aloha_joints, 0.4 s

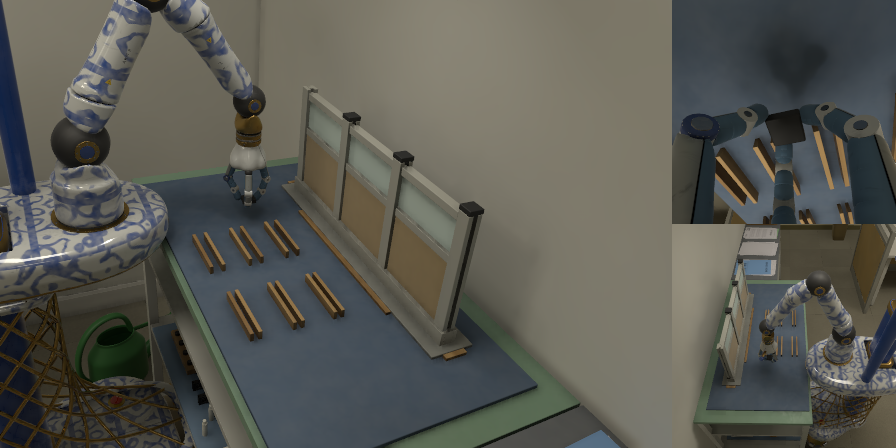R joints -5 21 -3 125 2 34 49, 426 12 76, 0 0 -100, 66 -75 0, 33, tips 0 -25 146, 21 12 146, -21 12 146. Torso joints 584. Base. Camera -50 -1237 818, 44 74 -51, 88 -46 9
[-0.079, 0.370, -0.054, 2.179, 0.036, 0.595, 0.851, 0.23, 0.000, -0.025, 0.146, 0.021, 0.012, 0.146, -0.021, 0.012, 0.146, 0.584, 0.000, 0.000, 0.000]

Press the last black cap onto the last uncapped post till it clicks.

[-0.060, 0.294, -0.020, 2.127, 0.009, 0.721, 0.717, 0.13, 0.000, -0.014, 0.142, 0.009, 0.004, 0.140, -0.008, 0.004, 0.140, 0.584, 0.000, 0.000, 0.000]
